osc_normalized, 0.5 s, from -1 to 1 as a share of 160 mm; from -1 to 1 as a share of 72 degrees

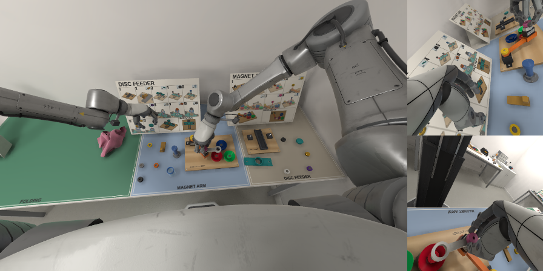R 420 -37 122, 0 0 -100, -71 70 0, 18, tips 16 33 134, 26 66 136, 6 67 135, -11 44 66. L 576 238 133, 0 -1 -100, -51 86 -1, 41, tips 14 -22 134, 25 -79 136, 7 -80 135, -11 -43 71. Base. Head -5 57. Camera 127 -5 689, 54 -5 -84, -9 -100 0

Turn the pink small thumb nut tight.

[0.003, 0.004, 0.002, 0.003, 0.001, -0.790, 0.95, 0.006, 0.026, -0.008, -0.004, -0.012, -0.009, 0.001, -0.009, -0.003, 0.000, 0.010, -0.029, 0.000, 0.000, 0.000, 0.000, 0.000, 0.000, 0.21, 0.000, 0.000, 0.000, 0.000, 0.000, 0.000, 0.000, 0.000, 0.000, 0.000, 0.000, 0.000, 0.000, 0.000, 0.000, 0.000, 0.000]
